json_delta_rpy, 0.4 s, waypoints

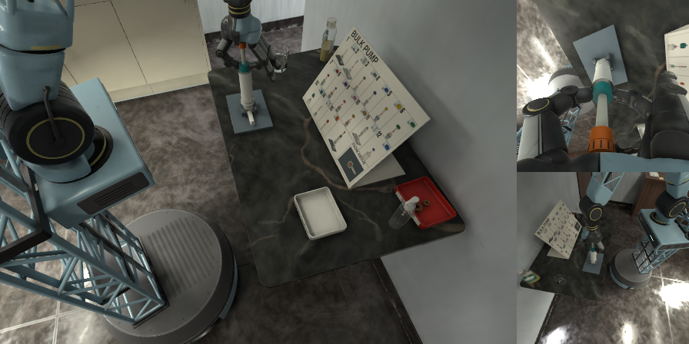R 576 150 947, 0 1 -100, 73 -68 -1, 27, tips 0 -27 157, 30 102 174, 0 23 159, -30 95 177. Camera 202 -561 1551, 27 48 -83, 84 -54 -4

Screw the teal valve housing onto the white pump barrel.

{"arm": {"position": {"x": -0.9, "y": -1.3, "z": -1.2}, "rotation": {"roll": -0.4, "pitch": 0.0, "yaw": -46.2}, "grip": 0.08, "thumb": {"thumb_x": 0.0, "thumb_y": 7.0, "thumb_z": -2.6}, "index": {"index_x": 0.0, "index_y": 5.8, "index_z": -3.8}, "middle": {"middle_x": 0.0, "middle_y": -12.4, "middle_z": -5.5}, "ring": {"ring_x": 0.0, "ring_y": -0.1, "ring_z": 0.1}}}
